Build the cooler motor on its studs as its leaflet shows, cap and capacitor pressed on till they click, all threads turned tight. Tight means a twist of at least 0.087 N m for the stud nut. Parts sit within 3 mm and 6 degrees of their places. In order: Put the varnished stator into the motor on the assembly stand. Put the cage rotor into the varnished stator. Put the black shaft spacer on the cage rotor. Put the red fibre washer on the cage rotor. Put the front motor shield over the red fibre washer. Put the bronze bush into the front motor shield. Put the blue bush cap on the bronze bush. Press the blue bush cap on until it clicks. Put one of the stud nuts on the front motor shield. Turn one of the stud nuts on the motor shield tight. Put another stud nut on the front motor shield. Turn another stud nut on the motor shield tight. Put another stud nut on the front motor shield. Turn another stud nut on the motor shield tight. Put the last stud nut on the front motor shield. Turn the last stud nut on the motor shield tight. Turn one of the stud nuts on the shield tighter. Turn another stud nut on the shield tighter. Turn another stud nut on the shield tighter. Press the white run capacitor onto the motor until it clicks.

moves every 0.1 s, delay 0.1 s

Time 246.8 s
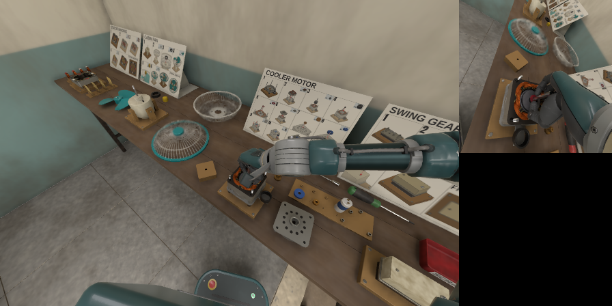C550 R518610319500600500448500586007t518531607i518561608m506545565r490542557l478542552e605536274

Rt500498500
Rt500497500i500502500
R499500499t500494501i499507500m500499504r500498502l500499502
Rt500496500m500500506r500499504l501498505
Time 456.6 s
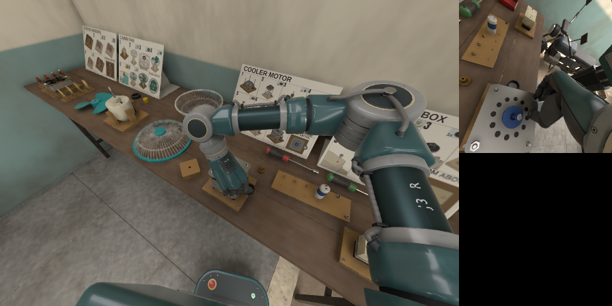C550 R505606309497599512567511426006t518532606i518562608m507543574r490540565l479539560e563539303

hold
Rt500505500i501495500
R499500499501502499500
R499500499500505500500i501495500
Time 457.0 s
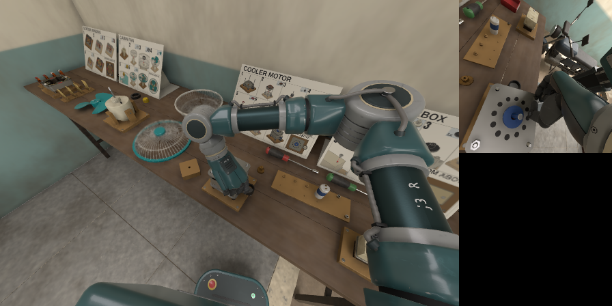C550 R505606309497599512567511427005t518532606i518561608m507543574r490540565l479539560e562539302

R499499500500511501500i499500500
R499500500499529504500t500497500i500499499e517505496
R499500501499548506500t501502498i501494497m500500499r500500499l500500499
R500500501498557507500t501508495i502489494m500500497r500500497l501500497e540510487
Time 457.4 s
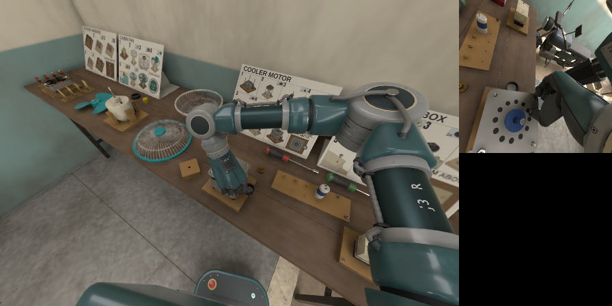C550 R505606309497599513549512414001t517535606i518559608m507544574r490540565l479539560e565541302

R500499501498559508500t502512493i503486492
R499499501498559508500t501510494m500500497r500500497l501501497e546505478
R499499501498560507500t502511494i503486492m500500497r500500497l501500497
R500499501498560507500m500500497l500500498e546500470
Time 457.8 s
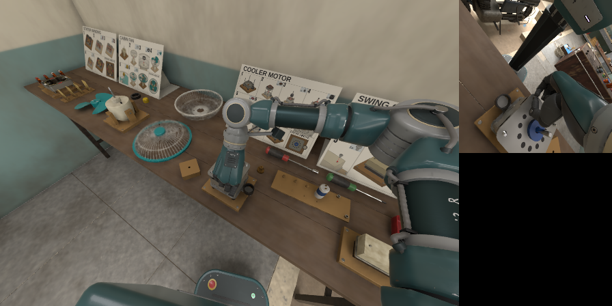C550 R505606309497599513467511406000t517536605i518558608m507544571r490540562l479539556e582544295

R501499501498558508500m500500497r500500497l500500498
R501500501499553507500m500500497l500500498e535490469
R500500501499549506500m500500497r500501497l500501498e524479474
R500500500499543505500e515469479
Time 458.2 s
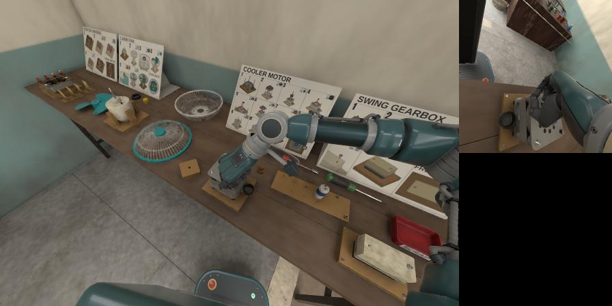C550 R505607310498599512407503462000t518537605i518558608m507544567r490540559l479539554e599542283

R501500500499535505500m500500497l500501499
R501501500500529504500m500501498r499501499l500501499
R500501499500527503500e504492493
R500501498499527503500e511520494
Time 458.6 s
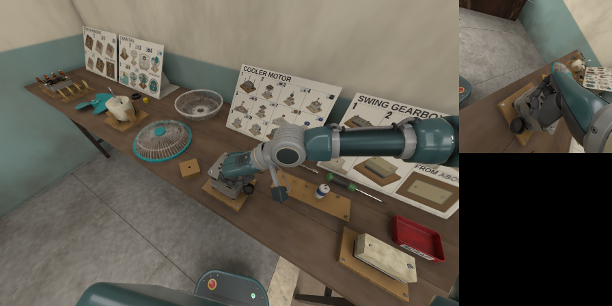C550 R506606310497599512401495516000t518537605i518558608m507544564r490541557l478541552e602530277

R499501498499532504500m500501499r500501499l500501499e516549496
R499501499499537505500e510565499
R500501499500537505500
R500500500500523503500e499531502
